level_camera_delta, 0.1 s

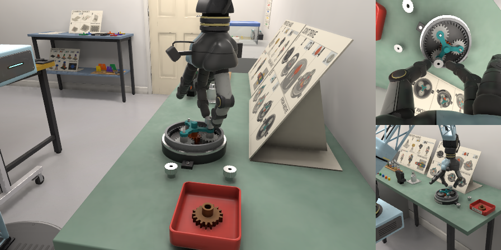R 54 219 571, 0 100 0, -36 0 93, 32, tips 0 -29 176, 30 122 159, 0 27 178, -30 125 157. Camera 313, 0 40 92, 100 -1 0

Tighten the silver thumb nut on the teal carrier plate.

R500500500500459500501t500500500i500503497m500500500r500499500
